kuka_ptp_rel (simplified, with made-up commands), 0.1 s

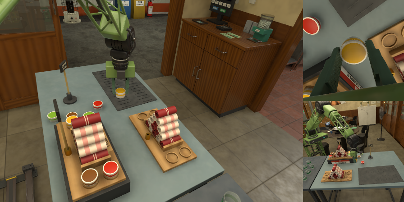R joints -1 58 75 0 46 -23, 1036 9 115, 0 0 -100, 39 -92 0, 43. Torso joints 736. Base. Camera 385 -221 595, 79 11 -60, 21 -97 9

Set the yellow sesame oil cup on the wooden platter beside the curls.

PTP_REL {A1 1.33, A2 0.48, A3 0.41, A4 0.27, A5 -1.04, A6 -0.56}
GRIP(40.3)
